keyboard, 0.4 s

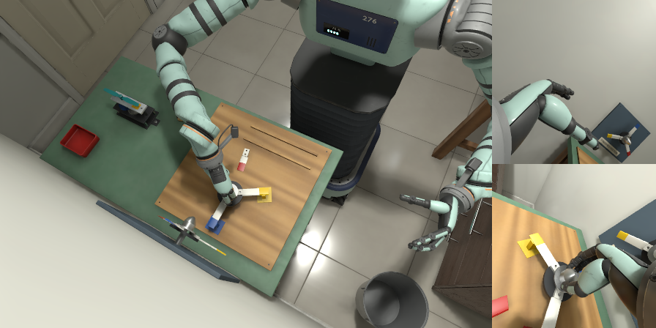R -139 809 254, 0 100 1, 29 1 -96, 20, tips 12 21 104, 20 54 105, 5 54 105. L 260 689 139, -99 -11 1, -1 12 99, 81, tips 13 10 103, 18 -89 104, 3 -89 105. Base. Camera 867, -11 92 37, 99 11 0

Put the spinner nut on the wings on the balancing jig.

R> a1 e46 x15
